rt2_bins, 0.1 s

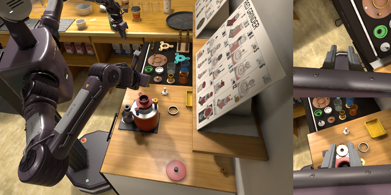R 478 -198 307, 47 54 -69, 75 -66 0, 24. L 488 370 196, 15 8 -99, 50 -87 1, 23. Base. Camera 356 -767 856, 14 64 -76, 95 -29 -7

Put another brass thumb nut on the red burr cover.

0 129 124 123 128 128 142 255 128 128 128 128 128 128 202 128 128 128
